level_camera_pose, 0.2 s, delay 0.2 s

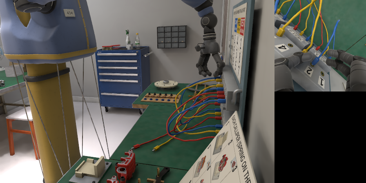R 353 265 1089, 4 99 -14, -36 14 92, 39, tips 0 -34 159, 15 28 160, -15 27 160. Base. Camera 499, -1 29 96, 100 5 0
R588566522504599486464514592039t500500500i500500500m500500500 B500500500

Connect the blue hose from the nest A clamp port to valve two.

R588563523501599487478513597035t500504499m500501499
